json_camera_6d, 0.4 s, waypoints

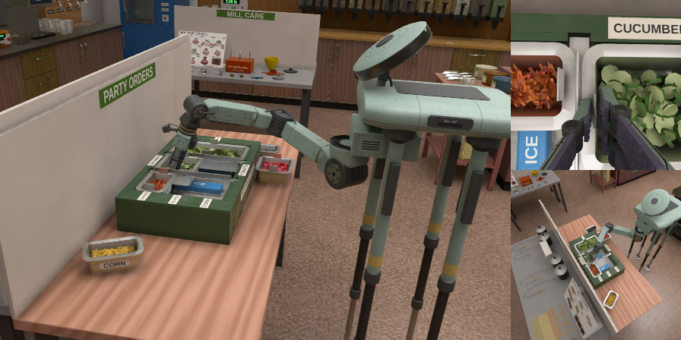R -298 -16 1721, -38 81 45, 16 -42 89, 8. Base. Camera 829, 5 -92 -40
{"arm": {"position": [-0.298, -0.016, 1.721], "rotation": [-0.911, -0.410, -0.028, 0.161, -0.419, 0.894], "gripper": 0.008}, "base": [0.000, 0.000, 0.000]}

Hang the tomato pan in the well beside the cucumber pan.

{"arm": {"position": [-0.283, -0.065, 1.706], "rotation": [-0.911, -0.411, -0.029, 0.161, -0.419, 0.894], "gripper": 0.014}, "base": [0.000, 0.000, 0.000]}
